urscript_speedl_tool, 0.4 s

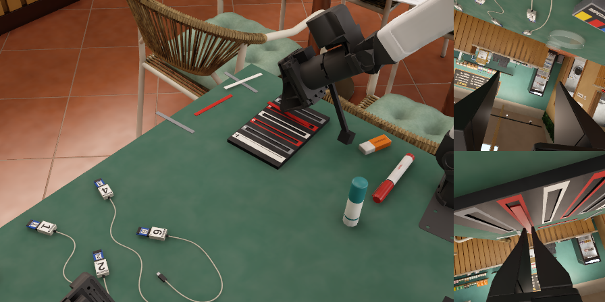R 119 675 830, -63 65 42, -61 -8 -79, 7. L -179 572 273, -65 43 62, -63 14 -76, 75. Camera 701, 0 69 72, 100 0 0

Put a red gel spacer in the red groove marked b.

speedl(in_tool([0.017, -0.006, -0.010, 0.07, -0.01, -0.04]), a=5) # right
rq_move(234) # right
speedl(in_tool([0.000, 0.000, 0.000, 0.00, 0.00, 0.00]), a=5) # left
rq_move(0) # left
